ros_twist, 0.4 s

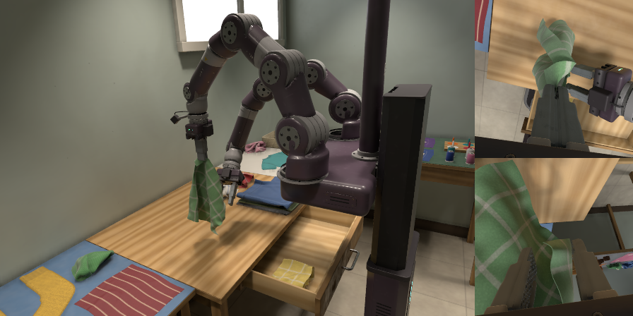R 423 62 960, -18 68 -71, -97 -25 0, 41. L 461 112 1148, 1 -1 -100, 9 -100 1, 2. Base. Camera -233 898 1485, 54 -78 -32, -83 -55 -7

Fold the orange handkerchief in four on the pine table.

right_twist: {linear: {x: -0.001, y: 0.022, z: -0.009}, angular: {x: 0.00, y: 0.00, z: 0.00}}
right_gripper: {position: 0.041}
left_twist: {linear: {x: 0.000, y: 0.001, z: 0.000}, angular: {x: 0.00, y: 0.00, z: 0.00}}
left_gripper: {position: 0.000}
cmd_vel: {linear: {x: 0.000, y: 0.000}, angular: {z: 0.000}}
